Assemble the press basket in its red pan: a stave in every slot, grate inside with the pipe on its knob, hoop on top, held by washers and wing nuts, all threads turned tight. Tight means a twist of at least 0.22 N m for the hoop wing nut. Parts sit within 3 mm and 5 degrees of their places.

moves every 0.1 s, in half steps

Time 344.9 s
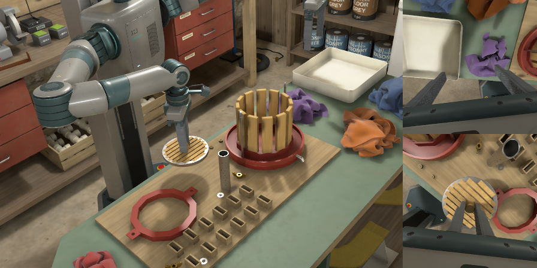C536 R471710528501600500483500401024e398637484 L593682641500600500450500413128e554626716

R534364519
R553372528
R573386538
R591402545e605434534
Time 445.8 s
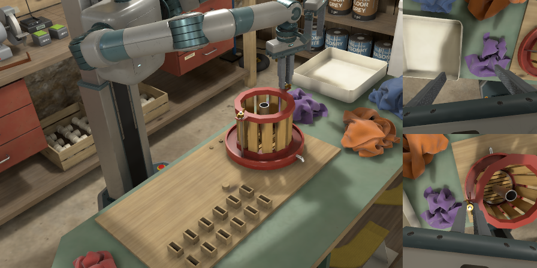C536 R557693581500600501410500457016e481619541 L593682641500600500450500413128e554626716

hold
R498498497500504500538
hold
hold
hold
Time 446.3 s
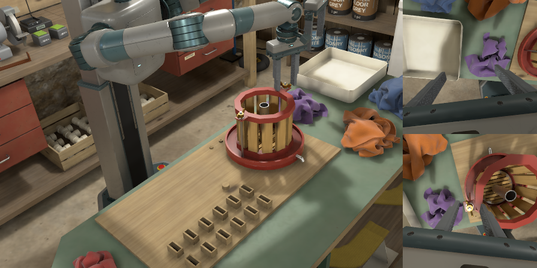C536 R557693580500600501409500459054e481619541 L593682641500600500450500413128e554626716

R496486501
R496468501
R488448501
R474438502
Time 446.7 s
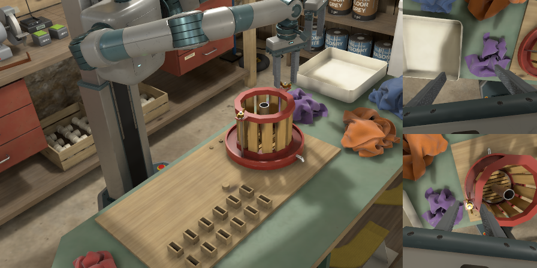C536 R557689580500600500409500459054e481618541 L593682641500600500450500413128e554626716

R448434501e470452483
R420432502
R396432505
R385434506500500500500
